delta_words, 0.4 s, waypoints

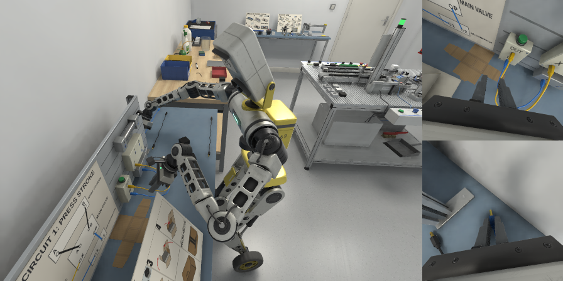R -438 815 1041, -40 75 -53, -80 -1 60, 11. L -218 677 546, -60 79 -12, -20 0 98, 24. Base. Camera 834, 2 62 78, 100 -2 0

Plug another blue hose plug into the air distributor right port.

R right 19 up 54 near 19 tipaway 1 cw 5 tipright 1 close 11 L right 0 B500500500
